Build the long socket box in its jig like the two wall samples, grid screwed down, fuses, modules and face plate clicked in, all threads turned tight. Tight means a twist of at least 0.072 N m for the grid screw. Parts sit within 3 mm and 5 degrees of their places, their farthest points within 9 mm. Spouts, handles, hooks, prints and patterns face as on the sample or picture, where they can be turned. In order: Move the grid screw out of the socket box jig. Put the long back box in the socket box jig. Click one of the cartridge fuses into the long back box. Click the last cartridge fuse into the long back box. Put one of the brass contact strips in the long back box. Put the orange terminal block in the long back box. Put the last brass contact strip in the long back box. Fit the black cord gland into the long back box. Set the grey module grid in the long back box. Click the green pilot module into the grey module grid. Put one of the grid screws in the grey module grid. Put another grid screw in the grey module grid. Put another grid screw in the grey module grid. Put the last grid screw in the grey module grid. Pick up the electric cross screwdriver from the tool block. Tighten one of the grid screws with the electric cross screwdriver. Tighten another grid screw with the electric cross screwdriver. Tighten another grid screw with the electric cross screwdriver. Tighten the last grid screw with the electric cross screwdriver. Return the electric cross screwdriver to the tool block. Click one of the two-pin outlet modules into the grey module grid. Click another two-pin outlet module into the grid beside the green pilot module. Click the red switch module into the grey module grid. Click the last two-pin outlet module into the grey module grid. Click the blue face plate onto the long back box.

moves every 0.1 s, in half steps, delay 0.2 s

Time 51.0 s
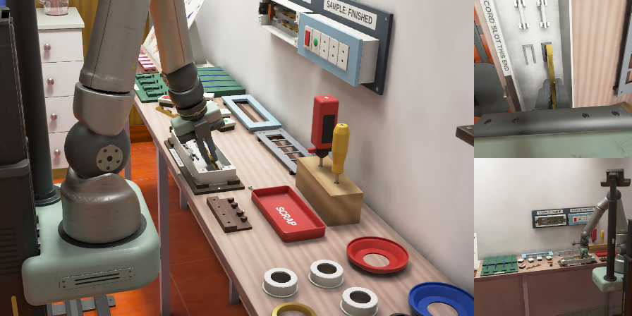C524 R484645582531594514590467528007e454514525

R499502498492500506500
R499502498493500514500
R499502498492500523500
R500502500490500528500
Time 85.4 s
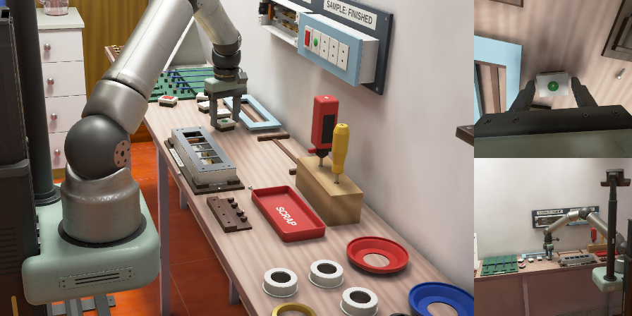C524 R490647651500600500417500444061e467547574

hold
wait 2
R499488498
R497474493
R492458471501504502500
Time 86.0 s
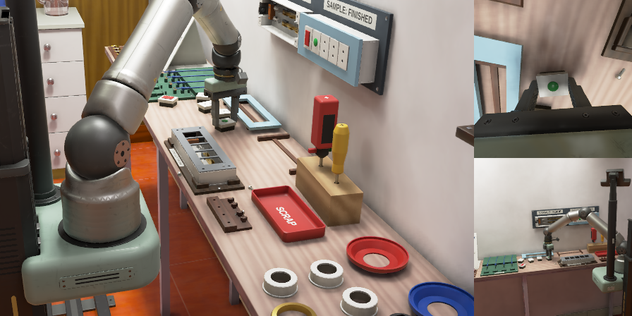C524 R490647651500600500417500444049e467547574

R485450448502508504500
R477452423502512506500e489434431
R470464406500514506500e485432422
R469474398500516506500
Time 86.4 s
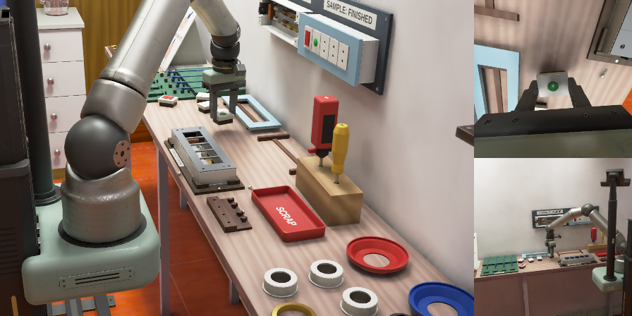C524 R489640647499600501416500446049e465539567

R466482397500516506500
R466488395503516507500
R469492398503516507500
R472496410502514506500
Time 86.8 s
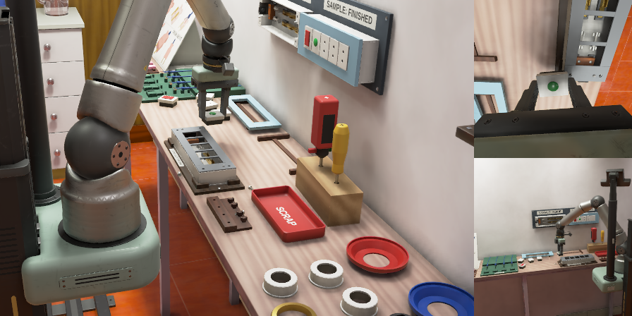C524 R481633623495600503410496457049e460524549

R477502427500512504500
R485506454
R495508478501502502500
R498506494
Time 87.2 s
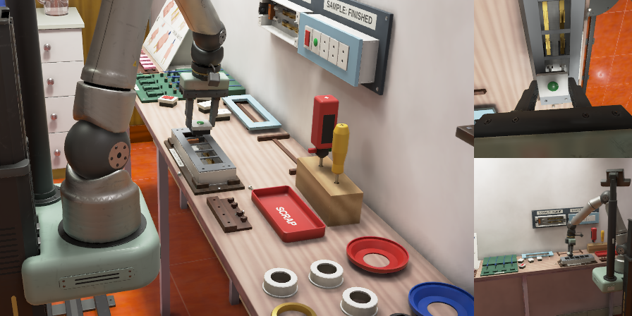C524 R475632603491599506406494467049e453516534

hold
hold
R500500500
hold
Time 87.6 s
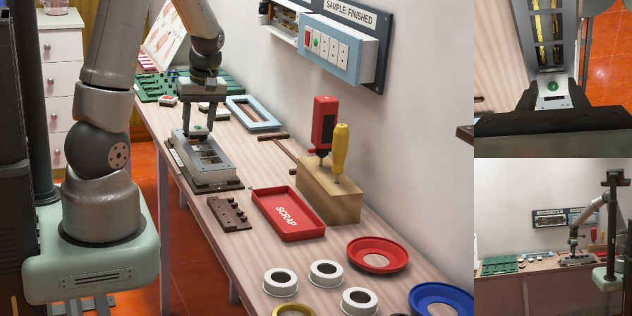C524 R474633600490599507406493468049e453516533

R500504500
R498508501
R498510501
R500508500
R502504499497500499500
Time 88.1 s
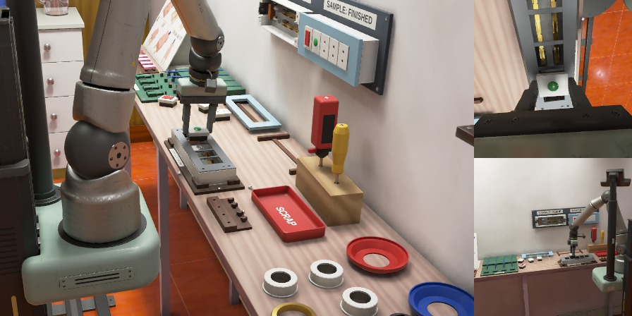C524 R474634600490599507406493468049e453516534

R504502498496500495500
R503504501493500488500
R501506502491502482500
R497508503493500488500
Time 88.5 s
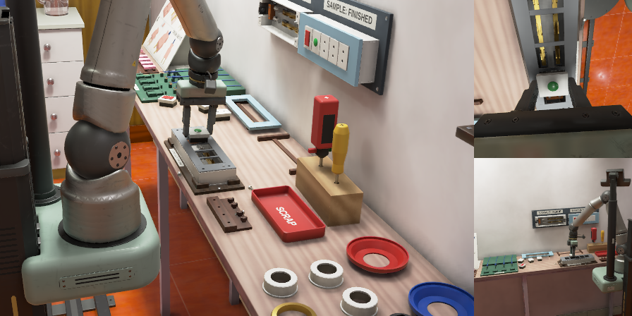C524 R475635600493600504406495468049e453516535

R498510501
R500512500
R498510501
R497506499
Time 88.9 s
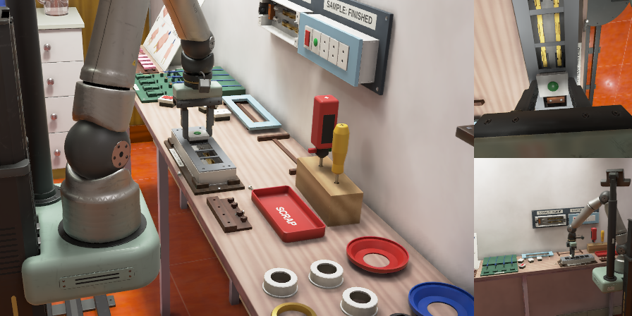C524 R474637601500600500405500468049e452517537

R499504498
hold
hold
R500506500
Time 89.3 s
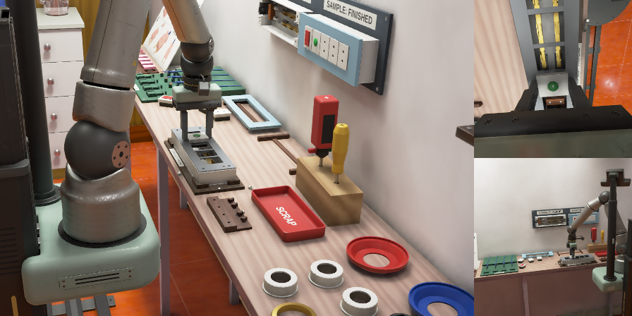C524 R474638600500600500405500468049e452517538

R500514500
R500520500
R500526500
R500528500
hold
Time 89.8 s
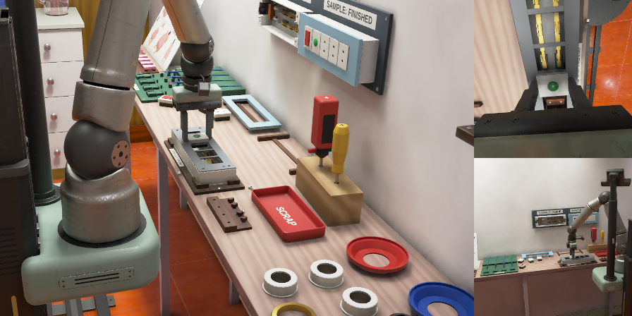C524 R474639600500600500405500468049e452518539

hold
R500514500
R500504500
R500500500
R500500500500500500510
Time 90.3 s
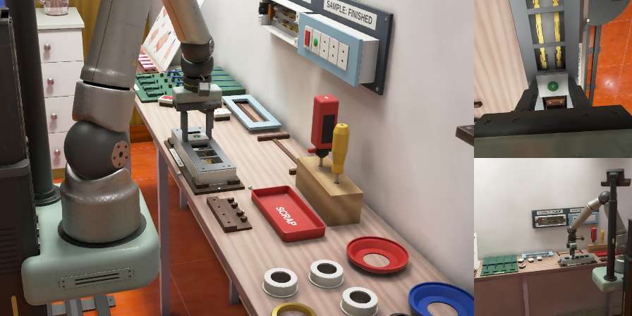C524 R474639600500600500405500468049e452518539

R500500500500500500509
hold
hold
hold
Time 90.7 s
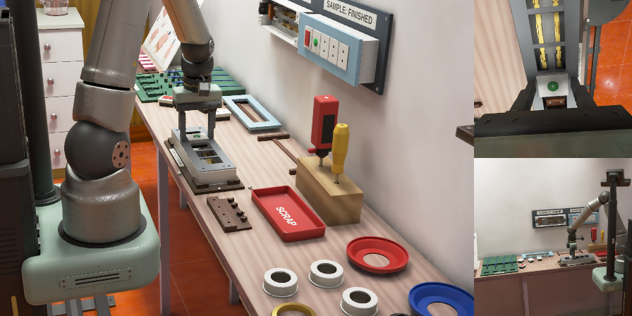C524 R474639600500600500405500468059e452518539

R500490500
R503478497
R513474484500498500500
R526478468500496500500
R544482443500492500500
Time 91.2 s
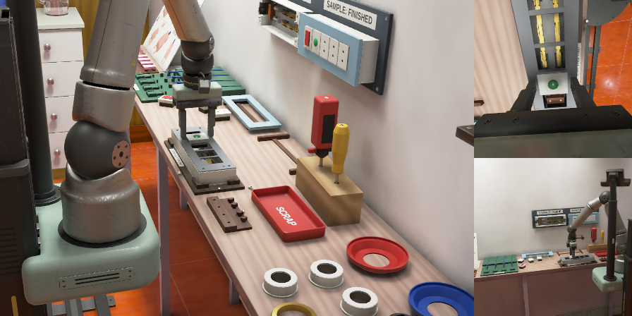C524 R474637600500600500405500468058e451517537

R559484424500488500500
R568492412498488501500
R569500411498488501460
R569508411500486500500
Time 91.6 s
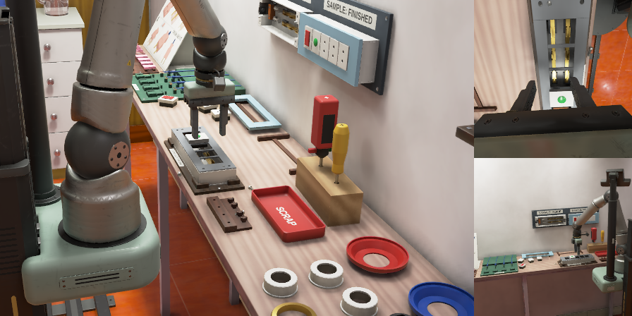C524 R484632588500600501407500462058e450514528

R568516412499486498500
R563532418499488498500
R555546430500490500500
R537548452500492500500
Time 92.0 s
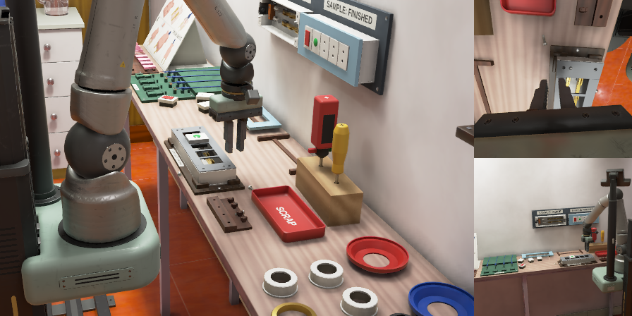C524 R497633571500600500411500454018e452513522

R515544479
R506536493
R502526499
R500514500
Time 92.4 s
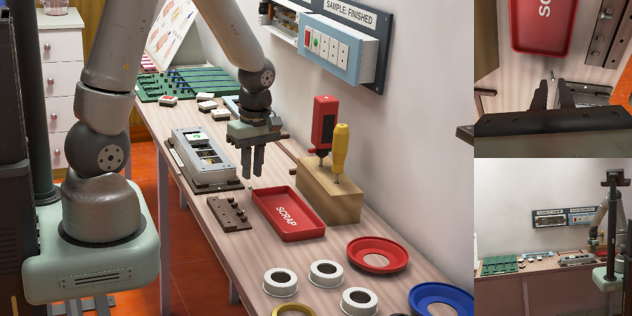C524 R507644557500600501415500448018e460515524

hold
hold
hold
R500506500500492500500
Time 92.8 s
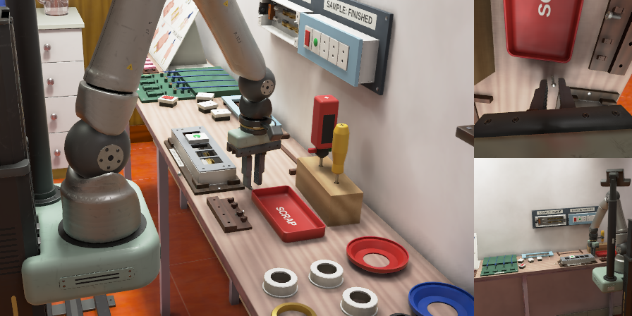C524 R507647557500600500415500448018e463516526

R500512500500486500500
R500516500500490500500
R500514500
R500508500
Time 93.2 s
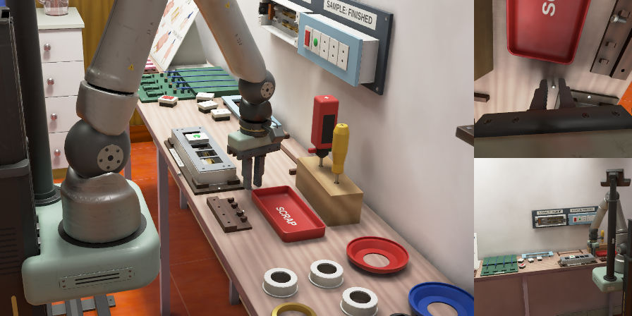C524 R507649557500600500418500443018e464517526

hold
hold
R500500500500500500482
hold
hold
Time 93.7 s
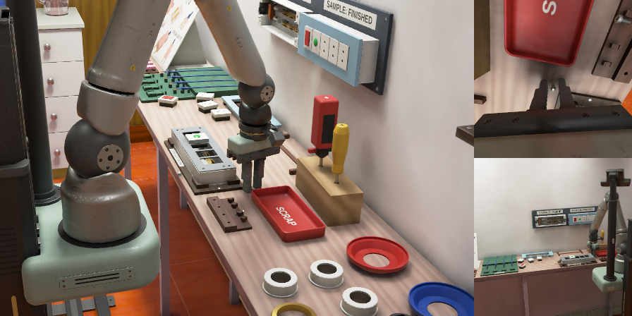C524 R507651557500600500418500442018e465518527

hold
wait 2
R500492500
R501482502
R506480508500502500500
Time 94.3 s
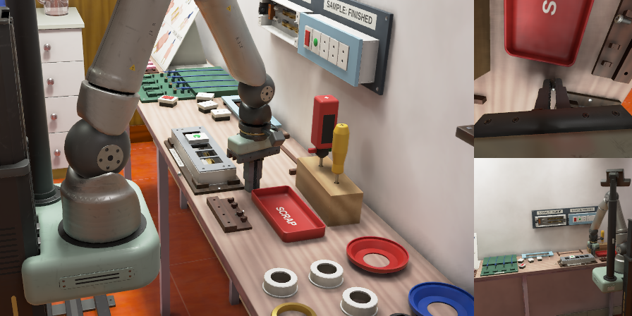C524 R507651557500600500418500442007e465518527

R511484517498506501500
R519500525498508501500
R522516528500510500500
R514520518
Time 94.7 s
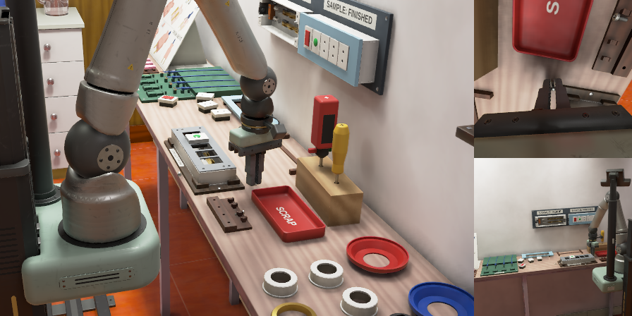C524 R509647559500600500417500444007e463517526

R505516507
hold
R500502500
hold
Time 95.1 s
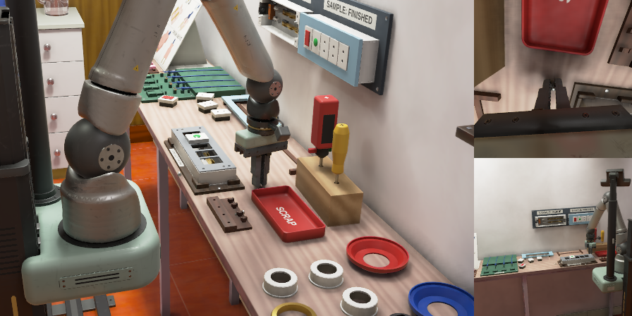C524 R512650563500600500415500448007e468520531

hold
R500500500500500500510
hold
hold
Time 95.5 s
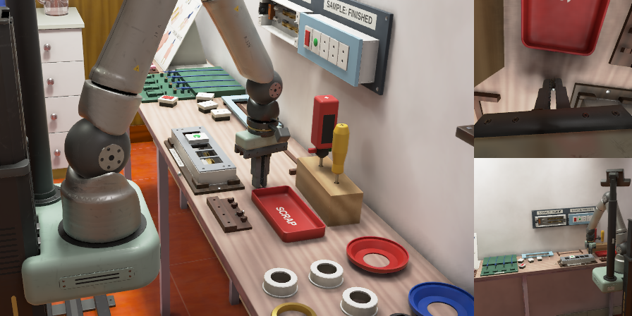C524 R512651563500600500415500448007e468520531

hold
hold
R500490500
R500480500
R498474505496502495500
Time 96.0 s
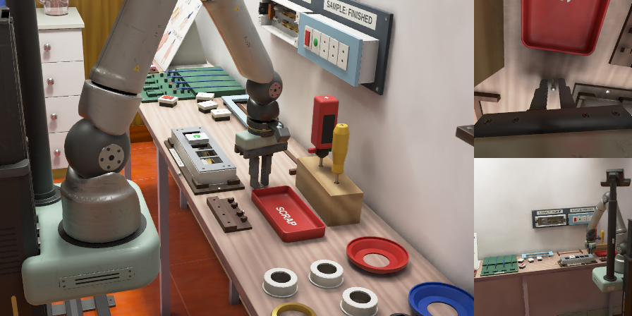C524 R512651563500600500415500448017e468520531

R495478509491502493500
R495494509491500495500
R497510503495500498500
R499510503
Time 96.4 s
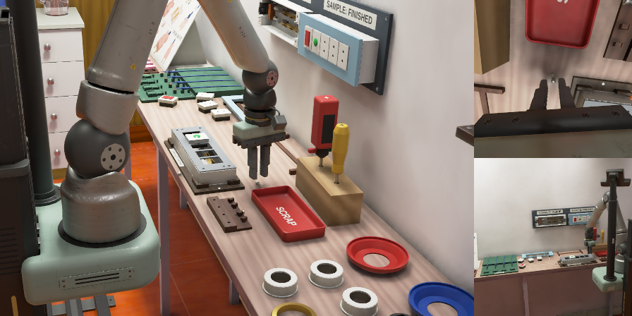C524 R511646564503600497414501448017e463518530

hold
hold
R500510500500496500500
R498516501500492500500
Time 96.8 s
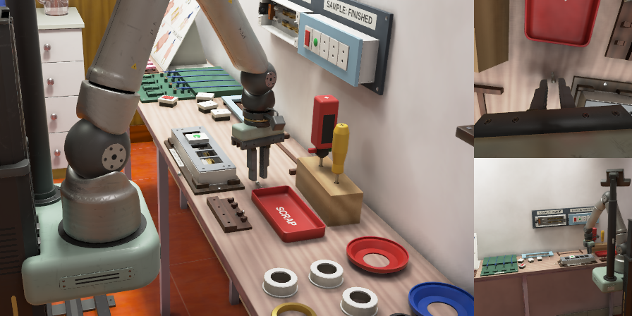C524 R511647565504600494414500448017e464518532

R498516501
R500512500500498500500
R502508499
hold
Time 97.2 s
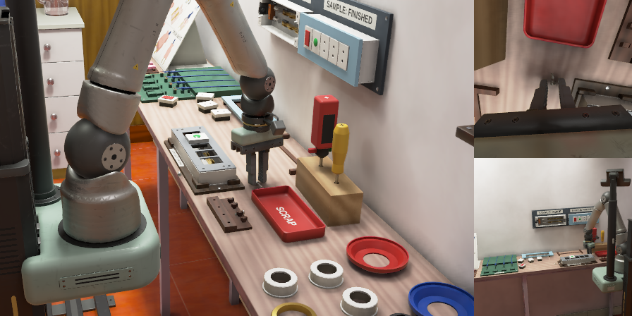C524 R511650565504600494416500445017e465519533

R500500500
R500500500500500500482
hold
hold
hold
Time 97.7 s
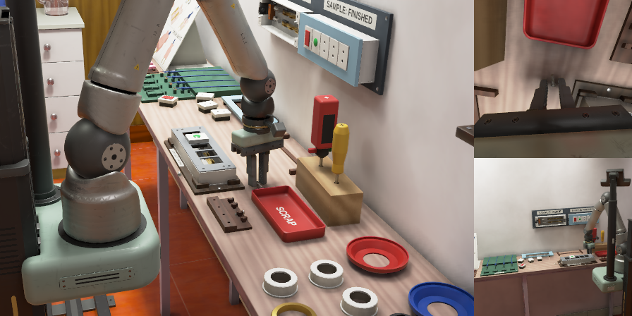C524 R511651565504600494416500445009e466520534

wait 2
R499486503
R494470507503498503500
R483454527516490513500
R470446547528480521500
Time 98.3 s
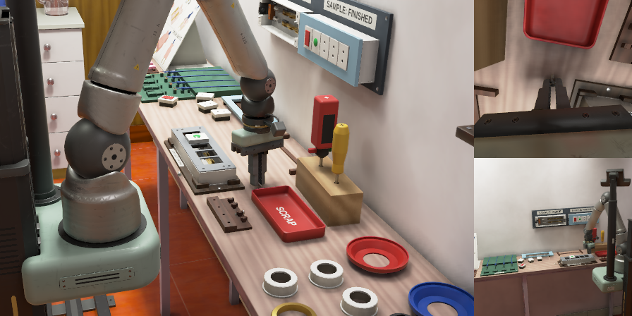C524 R511650565504600494416500445008e465519533

R459452564536474529500
R452464574539470536500
R450474579538470540500
R450478579539470542500e567526500
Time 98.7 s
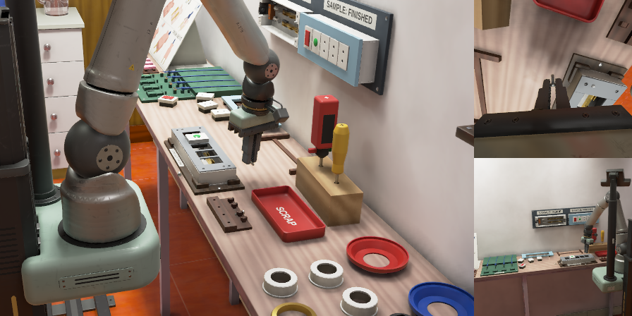C524 R504639574489599512425500434008e463517525

R450484579536470546500
R450488579532470547500
R448492580529470549500
R449494577527470550500
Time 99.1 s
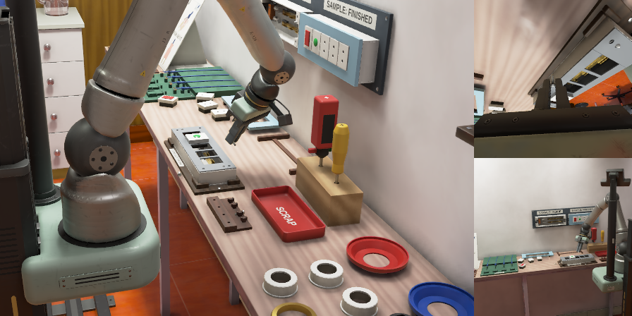C524 R495634589459586530440499420008e476522526

R451496576523470551500
R451498576521470552500
R456502568515474548500
R464504554512480539500
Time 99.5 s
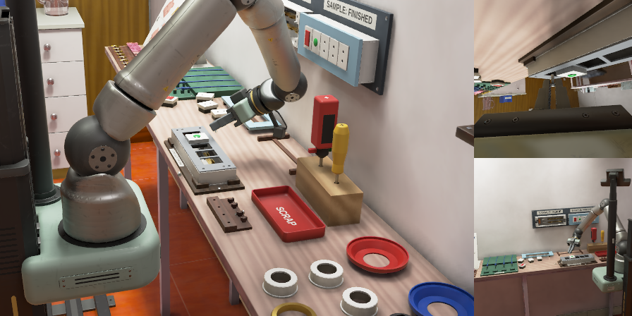C524 R482632609421553530464499407008e496538535

R476506536508486525500
R488510518503494512500
R496508506500498504500
hold
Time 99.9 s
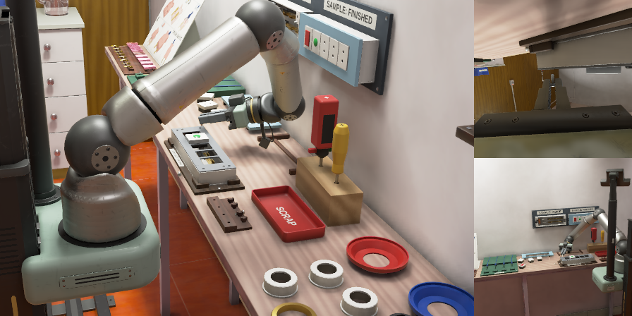C524 R474633621405525519480500402008e507558546

hold
hold
R500500500503500501500
R500498500507500501500
R500500500509500501500
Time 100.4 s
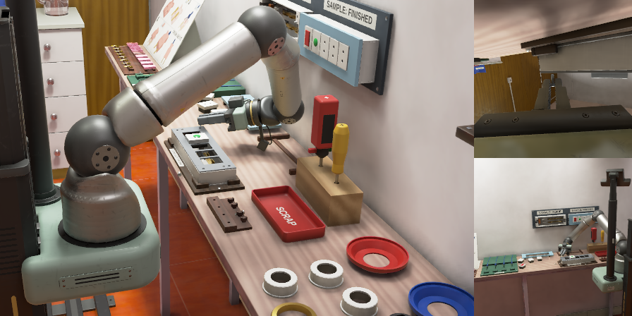C524 R474634622404523519481499402008e508560547

R500506500
R500510500
R500510500
R500510500
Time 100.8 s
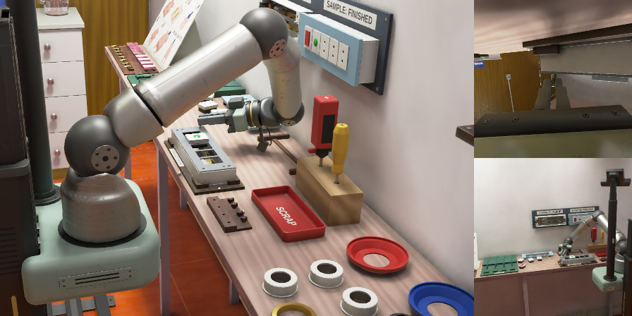C524 R474634622404521520481504402008e509561547

R500510500
hold
hold
hold
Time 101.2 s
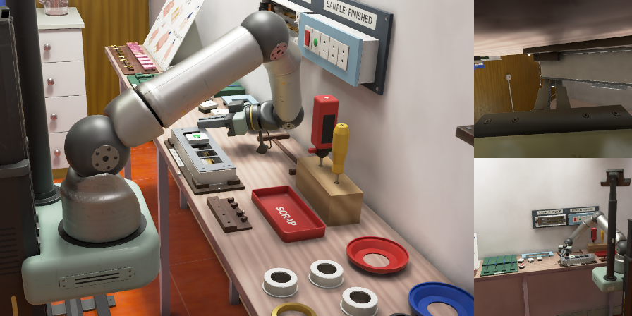C524 R474636622404521520481504402008e509562547

R500500500500500500510
R500500500500500500507
hold
hold
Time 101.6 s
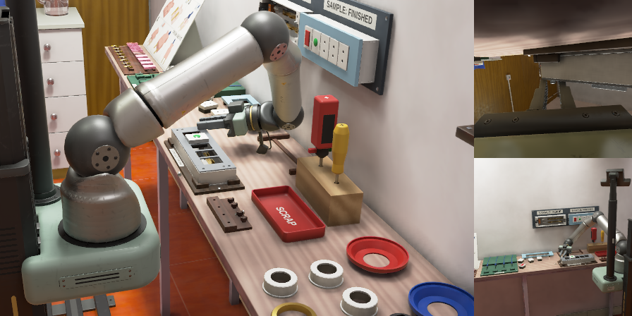C524 R474637622404521520481504402018e509563547

R500494500
R500482500
R500476500500498496500
R499482503500492485500
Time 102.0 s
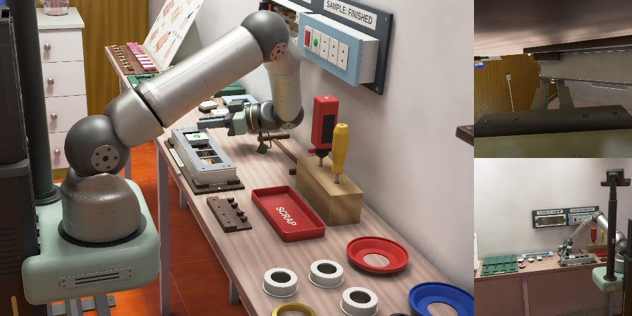C524 R474636622404521520481504402015e509562547

R497490503499482472500
R496496506500474459500
R494498507501468450500
R494500507503466449500
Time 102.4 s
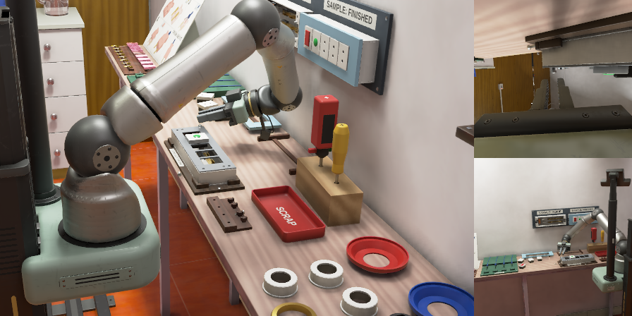C524 R474632622407536511491506401015e505556549

R494502507505464450500
R495502509508462451500
R493502509510458455500
R492502512510452466500
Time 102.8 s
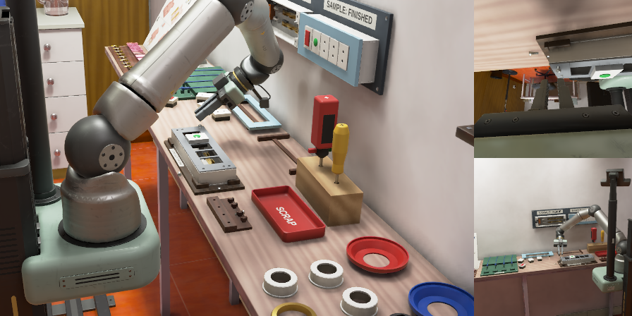C524 R472632624428569490521507402015e492547555

R491504515508444477500
R491508515507440484500
R488510513504440490500
R488510513504440490500
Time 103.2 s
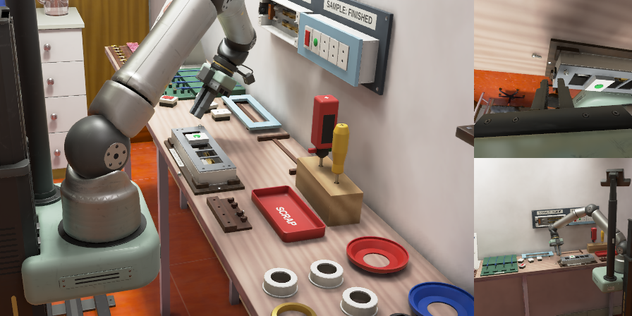C524 R471633627454584472558505419015e481544562

R491512515503438492500
R491514515499440498500
R491518515488442503500
R490520513476446504500
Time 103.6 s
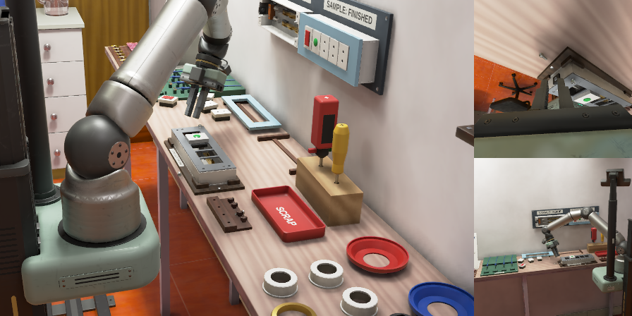C524 R468635630476588458589503455015e475548571

R490524513468450502500
R493530509470458500500
R494530507476468499500
R497528503487482499500
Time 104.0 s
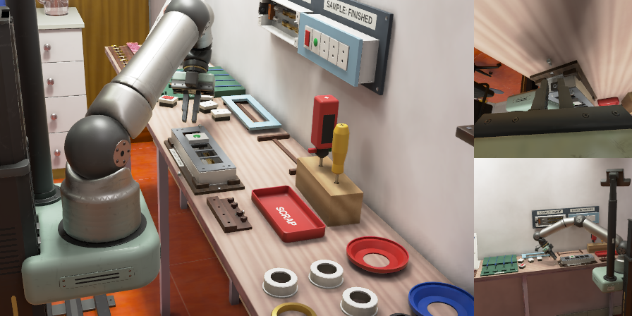C524 R466640633495577436600501493015e469562584

R498522501493492499500
hold
hold
hold
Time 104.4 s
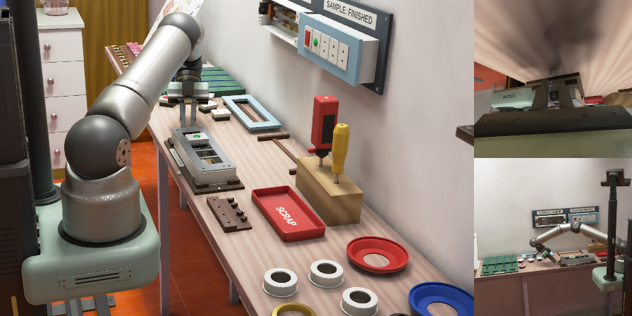C524 R466646634504570429600500506015e464572590

hold
R500508500502506499500
R500516500502510499500
R500516500501508502500
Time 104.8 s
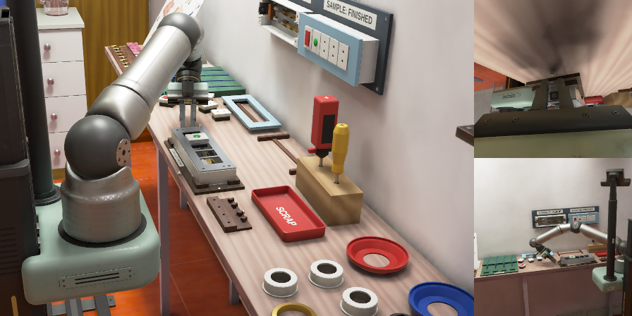C524 R466646634504570429600499505015e464572591

R500514500
hold
hold
R500500500500500500485
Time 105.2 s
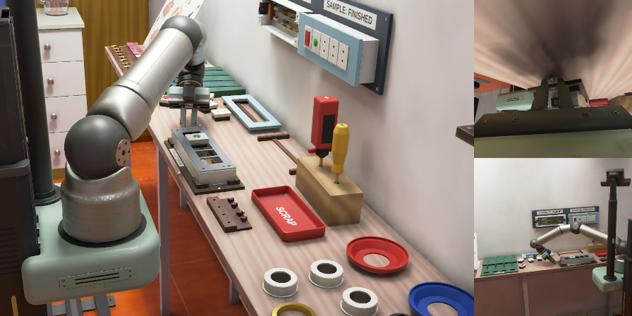C524 R466649634500571430600500500015e465574591

hold
hold
hold
hold
